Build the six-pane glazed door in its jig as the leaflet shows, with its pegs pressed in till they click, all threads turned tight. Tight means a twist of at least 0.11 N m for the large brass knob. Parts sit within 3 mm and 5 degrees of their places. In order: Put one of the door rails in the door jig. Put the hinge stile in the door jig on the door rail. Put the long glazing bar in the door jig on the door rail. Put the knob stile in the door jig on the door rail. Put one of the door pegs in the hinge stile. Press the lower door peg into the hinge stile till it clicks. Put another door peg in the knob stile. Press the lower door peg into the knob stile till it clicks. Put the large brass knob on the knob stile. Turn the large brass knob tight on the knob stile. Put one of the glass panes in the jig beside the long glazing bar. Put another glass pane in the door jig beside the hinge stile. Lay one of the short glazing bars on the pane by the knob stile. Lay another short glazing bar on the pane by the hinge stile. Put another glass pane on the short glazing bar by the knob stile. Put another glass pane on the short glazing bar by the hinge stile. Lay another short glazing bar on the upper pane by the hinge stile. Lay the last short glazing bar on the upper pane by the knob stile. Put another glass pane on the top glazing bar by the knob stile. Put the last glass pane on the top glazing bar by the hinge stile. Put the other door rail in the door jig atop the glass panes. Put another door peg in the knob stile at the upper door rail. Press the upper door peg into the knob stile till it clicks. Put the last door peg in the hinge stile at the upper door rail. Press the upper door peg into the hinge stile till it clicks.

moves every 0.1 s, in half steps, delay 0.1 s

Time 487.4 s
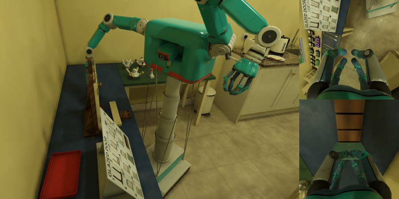C533 R388672598499600502412498547005t500490623i510500623m500509624r491500623e435565611 L588582398468594489515516597019t500516623i517500623m500484623r483500623e554498442

hold
hold
R504482499
R511464495
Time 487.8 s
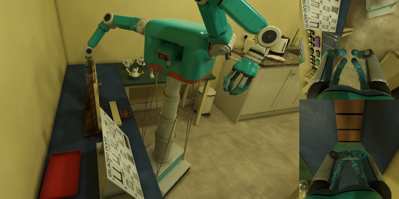C533 R388671597499600502412499547005t500490623i510500623m500509624r491500623e435564611 L588582398468594489515516597019t500516623i517500623m500484623r483500623e554498442

R523448481501494499500
R536440468502486496500
R544436459502476493500
R548436452500468492500
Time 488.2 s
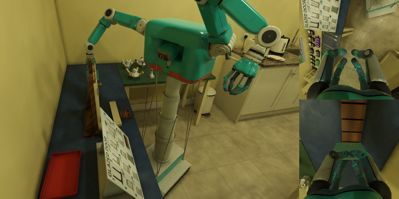C533 R394660593501600503409500541005t500490623i510500623m500509624r491500623e438553613 L588582398468594489515516597019t500516623i517500623m500484623r483500623e554498442

R552436445499464490500
R557434441499464490500
R558430436500464492500
R558430434499464493500
